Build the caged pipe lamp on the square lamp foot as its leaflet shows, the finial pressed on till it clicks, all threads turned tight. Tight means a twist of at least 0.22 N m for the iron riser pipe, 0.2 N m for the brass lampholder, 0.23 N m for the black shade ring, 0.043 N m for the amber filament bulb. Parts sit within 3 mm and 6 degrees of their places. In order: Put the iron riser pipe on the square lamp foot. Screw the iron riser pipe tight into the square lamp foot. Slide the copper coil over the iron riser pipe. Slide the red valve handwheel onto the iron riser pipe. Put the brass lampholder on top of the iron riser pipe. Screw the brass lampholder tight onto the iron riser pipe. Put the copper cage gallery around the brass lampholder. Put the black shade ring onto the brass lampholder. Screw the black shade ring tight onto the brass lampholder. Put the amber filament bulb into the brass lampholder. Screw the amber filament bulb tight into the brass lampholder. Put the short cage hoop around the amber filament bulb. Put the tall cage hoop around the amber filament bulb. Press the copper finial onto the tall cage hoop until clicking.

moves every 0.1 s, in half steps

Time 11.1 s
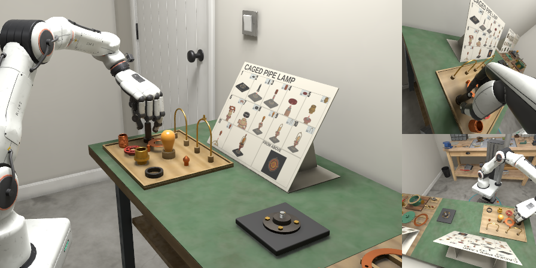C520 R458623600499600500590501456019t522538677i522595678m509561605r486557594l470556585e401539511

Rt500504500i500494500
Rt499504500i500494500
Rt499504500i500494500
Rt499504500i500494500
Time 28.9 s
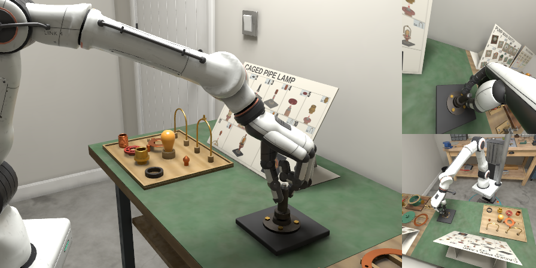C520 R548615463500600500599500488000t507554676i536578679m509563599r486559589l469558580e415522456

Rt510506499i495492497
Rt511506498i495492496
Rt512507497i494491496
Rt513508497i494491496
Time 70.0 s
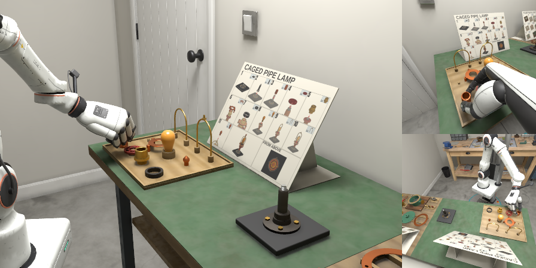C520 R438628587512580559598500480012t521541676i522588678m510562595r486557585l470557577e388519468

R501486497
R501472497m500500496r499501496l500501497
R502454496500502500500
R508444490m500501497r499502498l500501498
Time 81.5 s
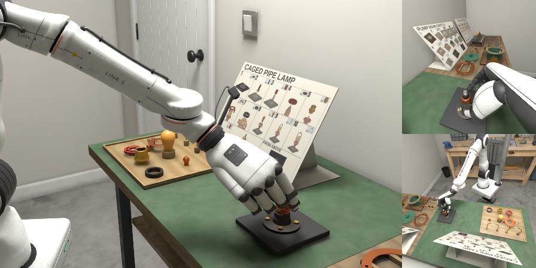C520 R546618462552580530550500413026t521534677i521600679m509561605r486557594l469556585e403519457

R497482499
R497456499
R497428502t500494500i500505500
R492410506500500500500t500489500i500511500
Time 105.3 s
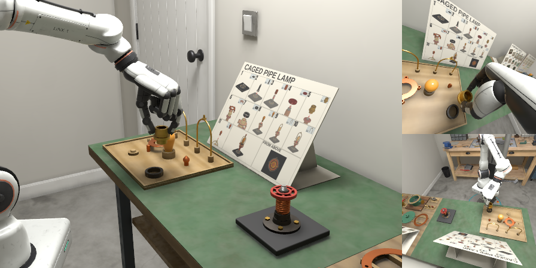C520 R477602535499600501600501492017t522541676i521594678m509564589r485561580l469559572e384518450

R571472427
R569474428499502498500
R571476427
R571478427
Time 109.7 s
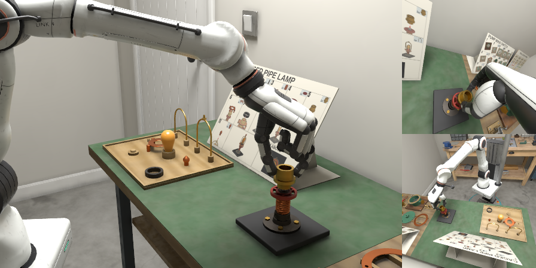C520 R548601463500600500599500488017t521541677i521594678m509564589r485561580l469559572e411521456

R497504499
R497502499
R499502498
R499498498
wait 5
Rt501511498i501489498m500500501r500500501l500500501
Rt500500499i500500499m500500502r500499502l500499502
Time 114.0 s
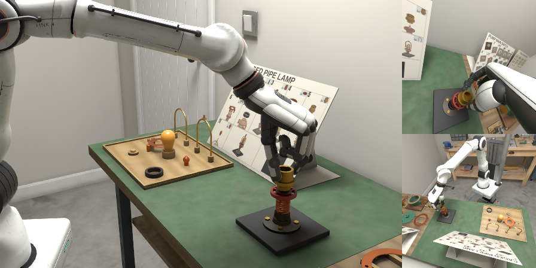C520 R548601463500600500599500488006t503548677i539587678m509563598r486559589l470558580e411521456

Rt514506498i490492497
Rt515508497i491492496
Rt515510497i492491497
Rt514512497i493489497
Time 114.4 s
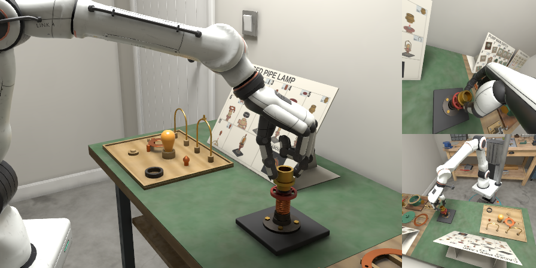C520 R548602462500600500599500488015t513541677i528592678m509563598r486559589l470558580e411521456

Ri495489497
Rt504499500i496502500
Rt502496500i499505500
Rt500496500
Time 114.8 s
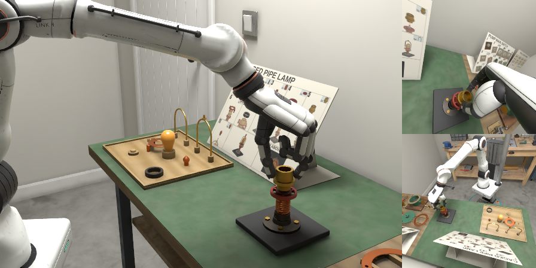C520 R548602462500600500599500488018t519539677i522594678m509563599r486559589l470558580e411521456

Rt494498499i507502499
Rt485503499i515497499
Rt480509500i519492500
Rt483511500i516490500
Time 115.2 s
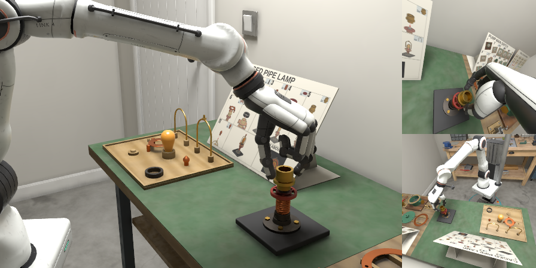C520 R548602463500600500599500488020t509538677i533596677m509563599r486559589l470558580e411521456

Rt494511500i506490500
Rt504512499i497489498
Rt510513499i493488497
Rt511507500
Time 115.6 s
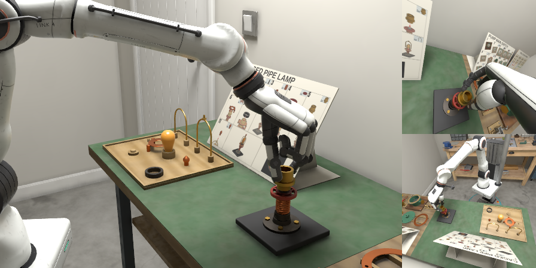C520 R548602463500600500599500487002t500550677i542585678m509563599r486559589l470558580e411521456

Rt511506500i494491498
Rt512506499i493492497
Rt513506499i492492497
Rt514506498i491492496
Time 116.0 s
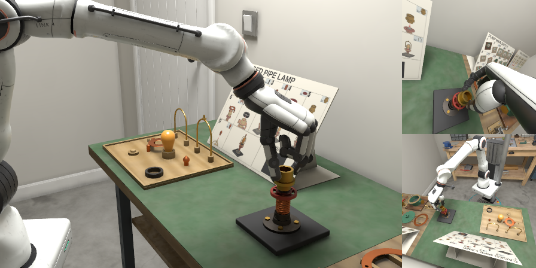C520 R548602463500600500599500488007t504547677i538588678m509563599r486559589l470558580e411521456

Rt515507497i490492496
Rt515509497i490491496
Rt514511497i491490497
Rt512512497i494489497
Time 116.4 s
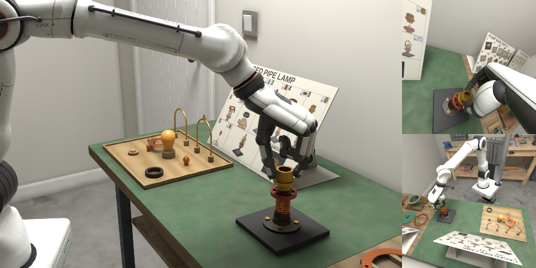C520 R548602462500600500599500488016t515541677i526593678m509563599r486559589l470558580e411521456

Rt505500500i496501500
Rt502497499i498503500
Rt501496499i500505500
Rt497498500i504503500
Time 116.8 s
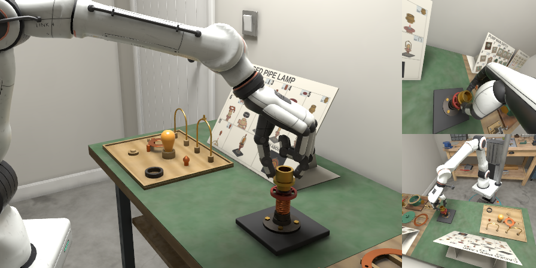C520 R548602463500600500599500488021t520537677i522596678m509563599r486559589l470558580e411521456

Rt489501500i512500500
Rt481507500i518494500
Rt481511500i518490500
Rt489511500i510490500
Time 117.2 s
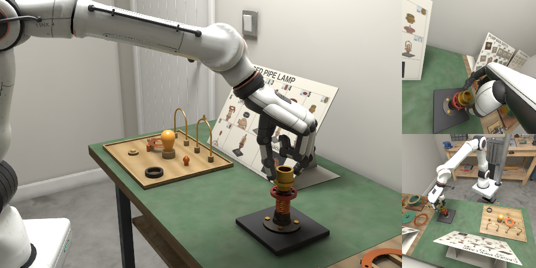C520 R548602463500600500599500488015t501542677i541592678m509563599r486559589l470558580e411521456

Rt500511499i500489498
Rt509513499i494488497
Rt510511499i493488497
Rt511506500i494491498
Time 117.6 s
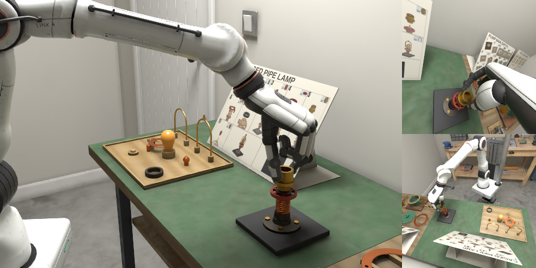C520 R548602463500600500599500487002t500551677i542585678m509563599r486559589l470558580e411521456

Rt511506500i493492497
Rt513505499i493493496
Rt514506498i492493496
Rt515507498i491492497
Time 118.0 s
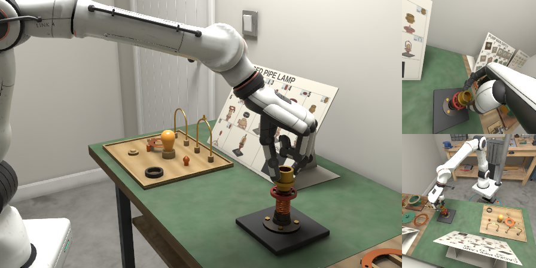C520 R548602463500600500599500488008t505546677i537589678m509563599r486559589l470558580e411521456

R497498499t515508498i490492497
Rt515510497i491490497
Rt514511497i493489497
Ri495488497
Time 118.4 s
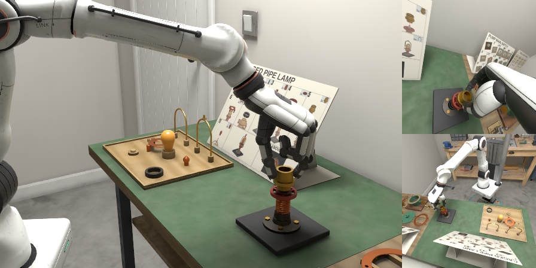C520 R548602462500600500599500488016t516541677i524593678m509563599r486559589l470558580e411521456

Rt504498500i497502500
Rt502496499i499505499
Rt499496499i502505499
Rt492499500i509502500
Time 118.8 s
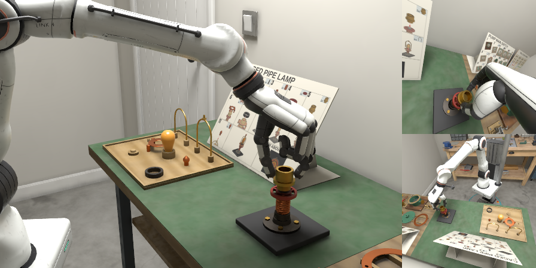C520 R548602463500600500599500488022t520537677i522597677m509563599r486559589l470558580e411521456

Rt483504500i516496500
Rt480510500i519491500
Rt485511500i513489500
Rt496511500i504490500
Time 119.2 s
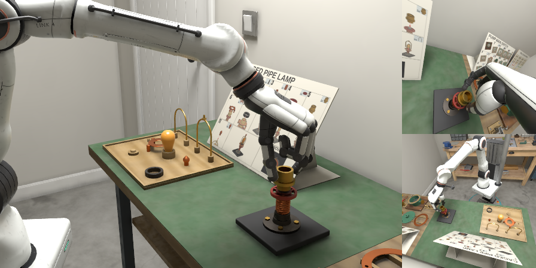C520 R548602463500600500599500488014t501542677i541592678m509563599r486559589l470558580e411521456

Rt506512499i496489498
Rt510513499i493488497
Rt511507500i494491498
Rt511506500i494491497
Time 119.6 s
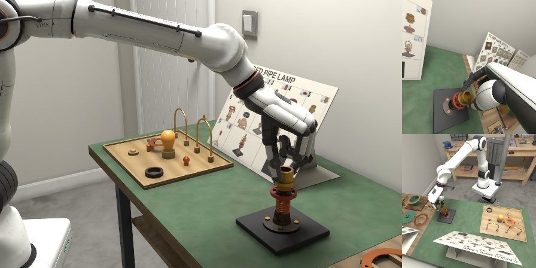C520 R548602463500600500599500488002t500551677i541585678m509563599r486559589l470558580e411521456

Rt512505499i493492497
Rt513506498i492492496
Rt514506498i491493496
Rt515508497i490492496
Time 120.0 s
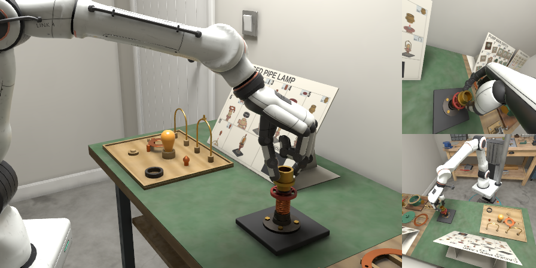C520 R548602463500600500599500488010t507545677i535590678m509563599r486559589l470558580e411521456

Rt515509497i491491496
Rt514511497i492489497
Rt512512497i495489497
Rt505499500i496501500
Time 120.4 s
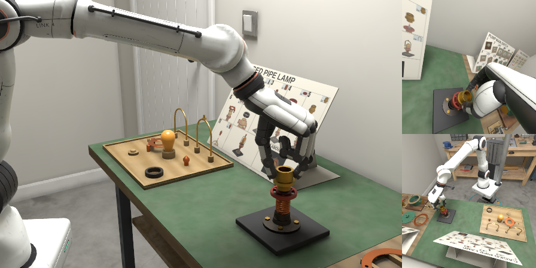C520 R548602462500600500599500488016t517540677i524593678m509563599r486559589l470558580e411521456

Rt502496500i499504500
Rt501496500i500505500
Rt495498500i505503500
Rt486502500i513499500
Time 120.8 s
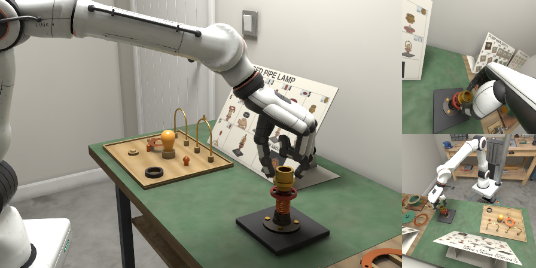C520 R548602463500600500599500488023t519536677i523598678m509563599r486559589l470558580e411521456

Rt480508500i519493500
Rt482511500i517490500
Rt492511499i508490499
Rt503512499i499489498
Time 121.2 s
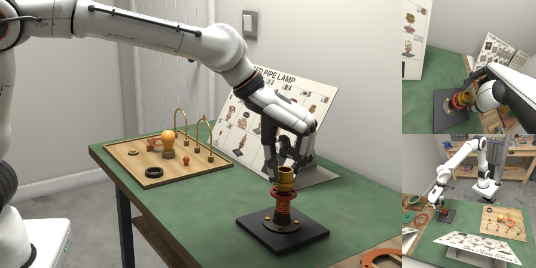C520 R548602463500600500599500488008t498546677i544588678m509563599r486559589l470558580e411521456

Rt509512499i493487497
Rt511508500i493490498
Rt511506500
Rt512506500i494492497
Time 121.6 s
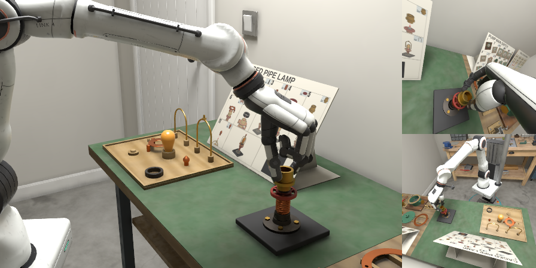C520 R548602463500600500599500488004t502549677i541586678m509563599r486559589l470558580e411521456

R497500499t512506499i493492497
Rt513506498i491492496
Rt514507497i490492496
Rt515508497i490491496
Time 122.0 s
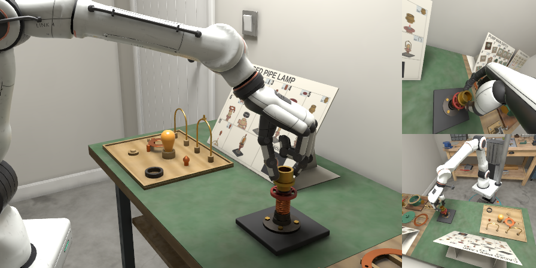C520 R548602463500600500599500488012t508544677i533591678m509563599r486559589l470558580e411521456

Rt515510497i492490497
Rt513512497i494489497
Rt506500500i495501500
Rt503498500i497503500
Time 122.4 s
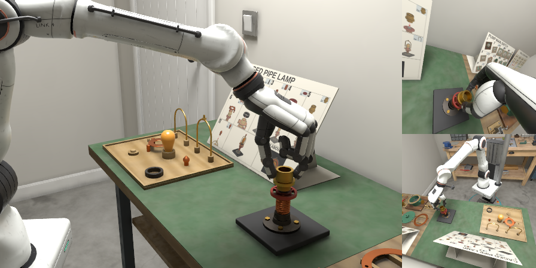C520 R548602462500600500599500488017t519540677i522593678m509563599r486559589l470558580e411521456

Rt502496500i499505500
Rt499497500i503503500
Rt490500500i510500500
Rt482505500i517495500
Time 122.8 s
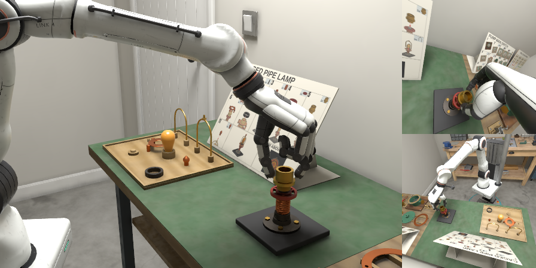C520 R547602463500600500599500488023t517536677i526597678m509563599r486559589l470558580e411521456

Rt480510500i518491500
Rt487511499i512490499
Rt498512499i502490499
Rt507513499i495488498
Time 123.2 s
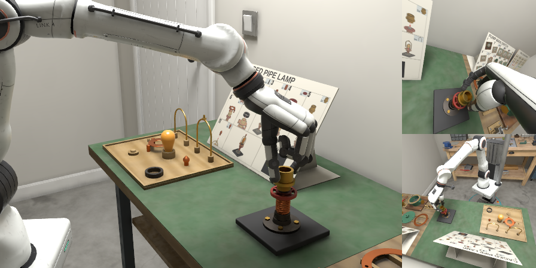C520 R548602463500600500599500488005t498548677i543586678m509563599r486559589l470558580e411521456

Rt510512499i493488497
Rt511507500i494491497
Rt511506500i494492497
Rt513505499i493492497
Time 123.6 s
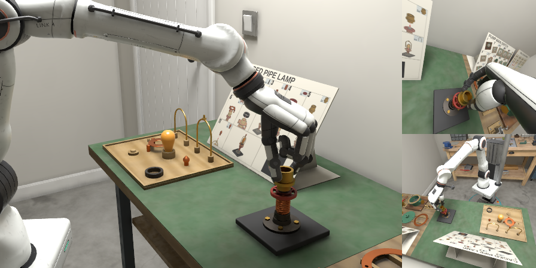C520 R548602463500600500599500488004t501549677i540586678m509563599r486559589l470558580e411521456

Rt514506499i492493497
Rt515506498i491492496
Rt515508497i490492496
Rt515509497i491490496
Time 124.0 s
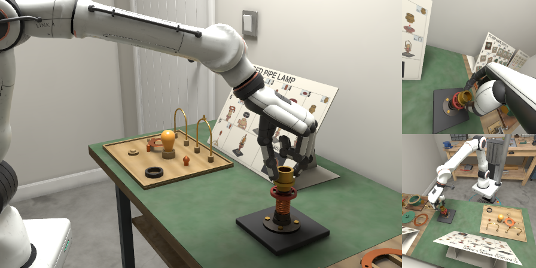C520 R548602463500600500599500488012t508544677i533591678m509563599r486559589l470558580e411521456

Rt514511497i493489497
Rt512512497i496488497
Rt505499500i497502500
Rt502496500i499504500
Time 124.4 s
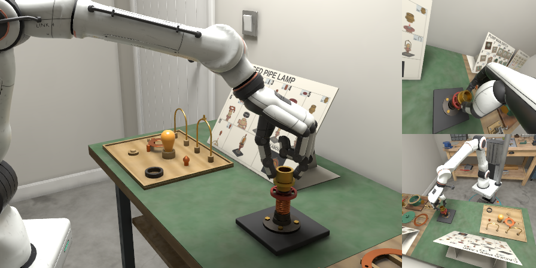C520 R548602462500600500599500488017t520540677i522594678m509563598r486559589l470558580e411521456

Rt500496500i501505500
Rt493498500i506502500
Rt484503500i514497500
Rt480509500i519492500
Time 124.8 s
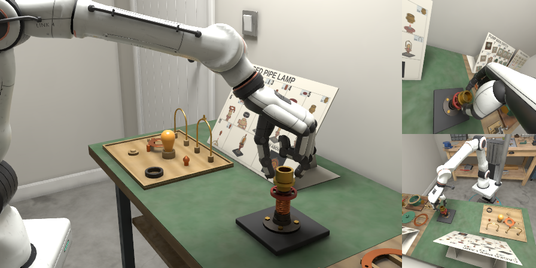C520 R547602463500600500599500488022t513537678i529597678m509563599r486559589l470558580e411521456

Rt483511499i516490499
Rt494511499i506490499
Rt504512499i497489498
Rt510513499i493487497
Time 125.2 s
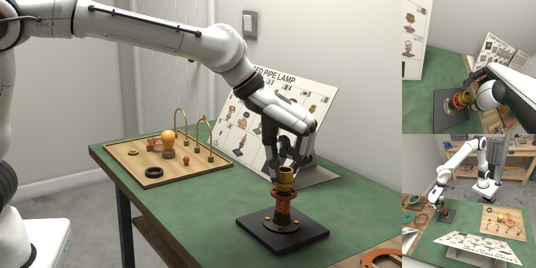C520 R548602463500600500599500488003t499550677i543585677m509563599r486559589l470558580e411521456

Rt511507500i494491498
Rt511506500i494492498
Rt512505499i493492497
Rt512506499i492492497
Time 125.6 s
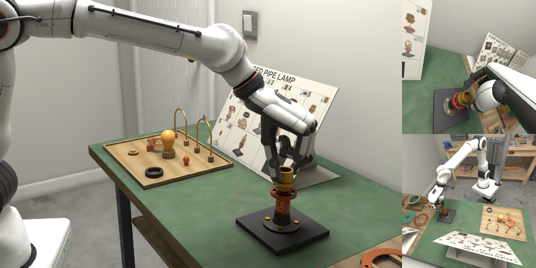C520 R548602463500600500599500488005t503548677i539587678m509563599r486559589l470558580e411521456

Rt514506498i491493496
Rt515508498i491492497
Rt516509497i491491496
R497498499t514511497i492490497
